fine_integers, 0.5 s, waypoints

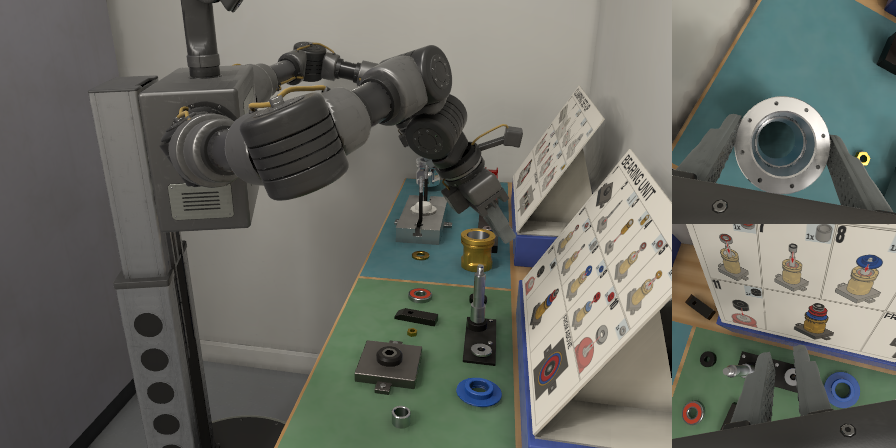R 551 -398 244, 54 7 -84, 14 -99 0, 19. L 620 514 97, 48 -3 -87, -4 -100 1, 74. Base. Camera 260 -1233 608, 3 93 -37, 100 -5 -4
55088,-39824,24355,-29689,-2055,-8772,1855,61988,51413,9720,30259,-633,7816,7400,0,0,0

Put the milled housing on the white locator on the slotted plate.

54996,-39900,24379,-29676,-2051,-8786,1855,61484,48915,23616,30533,830,7904,6402,0,0,2
